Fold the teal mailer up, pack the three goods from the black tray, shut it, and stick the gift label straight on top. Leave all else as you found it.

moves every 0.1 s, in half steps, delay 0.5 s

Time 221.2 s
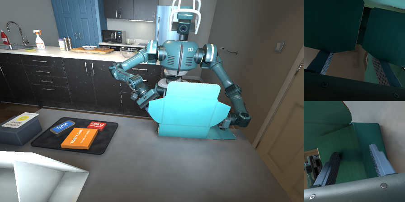C528 R513597398559563450429571505055e439569489 L565602405400501508492500400069e641590471

R502526499504500545500
R502532499504498545500e543480461
R499532498503500543500
R490534500503500536500
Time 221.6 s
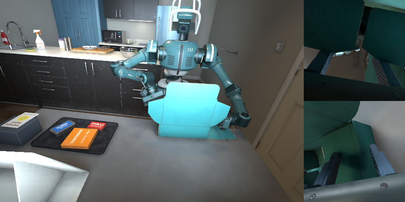C528 R515600398537579451411545506055e444564481 L565602405400501509491500400069e641590471

R478534502504500525500
R471530502503500513500
R470526503
R478518502
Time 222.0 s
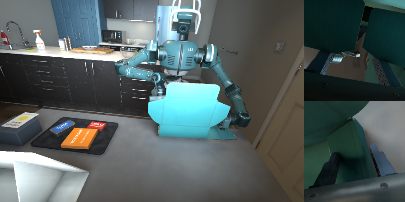C528 R517605397511587452401515506055e452560473 L565602405400501509491500400069e641590471

R490508500
hold
hold
R509504498501500502460
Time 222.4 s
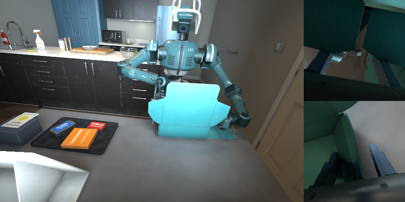C528 R513611398497588453400500506055e456560471 L565602405400501509491500400069e641590471

R516504498500500500460
R507504499497500500460
R493502501496500501460
R490500500494500502465
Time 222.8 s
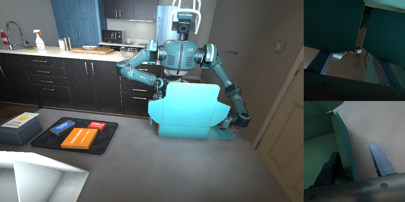C528 R511613398497588453400500506055e455561472 L565602405400501509491500400069e641590471

R494500499493500501500
R494500499493500501500
R497500500
R498502497497502502500
